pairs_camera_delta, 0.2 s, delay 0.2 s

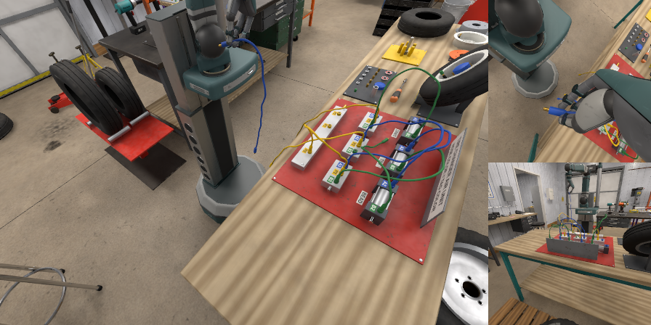R -34 -329 590, -38 81 44, 54 -19 82, 1, tips 13 37 124, 24 56 126, 4 50 125. Base. Camera 1570, -8 -62 -78

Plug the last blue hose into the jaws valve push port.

position x=+58 y=-60 z=+48 rotation rx=+6.4 ry=-22.1 rz=-18.2 grip=-1 thumb thumb_x=+6 thumb_y=+26 thumb_z=-11 index index_x=-3 index_y=-14 index_z=-5 middle middle_x=+1 middle_y=-11 middle_z=-6 | base forward=+0 left=+0 turn_left=+0.0
